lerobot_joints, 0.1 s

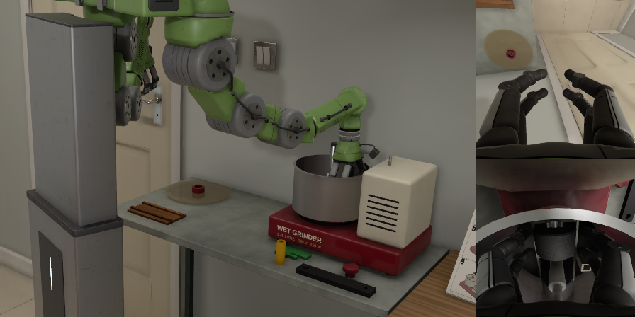R joints -11 43 15 41 134 123 -50, 657 -98 161, 1 -5 -100, -95 -30 1, 78, tips 18 -48 146, 18 46 147, -18 47 147, -18 -47 147. L joints 51 -20 88 72 114 152 -9, 354 549 372, 23 36 -90, -33 91 27, 26, tips 19 21 147, 18 -21 147, -18 -21 147, -18 21 147. Torso joints 755. Base. Camera -639 -1288 784, 58 76 -30, 80 -60 3
{"right_j1.pos": -10.9, "right_j2.pos": 42.9, "right_j3.pos": 15.0, "right_j4.pos": 41.5, "right_j5.pos": 134.4, "right_j6.pos": 123.4, "right_j7.pos": -50.0, "right_grip.pos": 62, "right_thumb_x.pos": 18.1, "right_thumb_y.pos": -47.7, "right_thumb_z.pos": 146.4, "right_index_x.pos": 18.4, "right_index_y.pos": 46.2, "right_index_z.pos": 146.7, "right_middle_x.pos": -18.4, "right_middle_y.pos": 46.6, "right_middle_z.pos": 147.0, "right_ring_x.pos": -18.4, "right_ring_y.pos": -47.1, "right_ring_z.pos": 146.7, "left_j1.pos": 50.9, "left_j2.pos": -20.4, "left_j3.pos": 87.8, "left_j4.pos": 72.1, "left_j5.pos": 114.3, "left_j6.pos": 151.6, "left_j7.pos": -8.6, "left_grip.pos": 21, "left_thumb_x.pos": 18.5, "left_thumb_y.pos": 21.0, "left_thumb_z.pos": 146.6, "left_index_x.pos": 18.4, "left_index_y.pos": -21.0, "left_index_z.pos": 146.9, "left_middle_x.pos": -18.4, "left_middle_y.pos": -20.9, "left_middle_z.pos": 146.8, "left_ring_x.pos": -18.4, "left_ring_y.pos": 20.5, "left_ring_z.pos": 146.6, "t1.pos": 755.3, "forward.pos": 0.0, "left.pos": 0.0, "turn_left.pos": 0.0}

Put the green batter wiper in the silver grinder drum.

{"right_j1.pos": -10.9, "right_j2.pos": 42.2, "right_j3.pos": 19.4, "right_j4.pos": 41.7, "right_j5.pos": 130.4, "right_j6.pos": 129.7, "right_j7.pos": -54.2, "right_grip.pos": 67, "right_thumb_x.pos": 18.1, "right_thumb_y.pos": -50.0, "right_thumb_z.pos": 146.3, "right_index_x.pos": 18.4, "right_index_y.pos": 50.3, "right_index_z.pos": 146.7, "right_middle_x.pos": -18.4, "right_middle_y.pos": 50.7, "right_middle_z.pos": 146.9, "right_ring_x.pos": -18.4, "right_ring_y.pos": -50.4, "right_ring_z.pos": 146.7, "left_j1.pos": 43.4, "left_j2.pos": -23.5, "left_j3.pos": 87.9, "left_j4.pos": 75.1, "left_j5.pos": 115.5, "left_j6.pos": 152.1, "left_j7.pos": -9.9, "left_grip.pos": 21, "left_thumb_x.pos": 18.5, "left_thumb_y.pos": 21.2, "left_thumb_z.pos": 146.7, "left_index_x.pos": 18.4, "left_index_y.pos": -21.3, "left_index_z.pos": 146.9, "left_middle_x.pos": -18.4, "left_middle_y.pos": -21.2, "left_middle_z.pos": 146.8, "left_ring_x.pos": -18.4, "left_ring_y.pos": 20.7, "left_ring_z.pos": 146.9, "t1.pos": 755.4, "forward.pos": 0.0, "left.pos": 0.0, "turn_left.pos": 0.0}
